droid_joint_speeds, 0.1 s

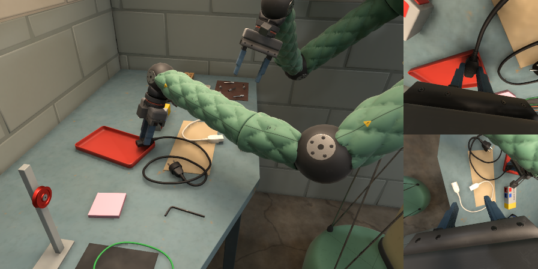R joints 34 25 -39 128 40 -111 148, 640 -59 245, 31 19 -93, 95 -2 31, 60. L joints 51 9 -55 67 24 -90 75, 956 13 41, 29 19 -94, -55 84 0, 27. Torso joints 816. Camera 735 751 550, 4 -84 -55, -100 -6 2

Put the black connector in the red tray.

[0.00, 0.00, 0.00, 0.00, 0.00, 0.00, 0.00, 0.45, 0.17, -0.10, 0.11, -0.32, -0.06, -0.04, 0.14, 1.00, 0.001]
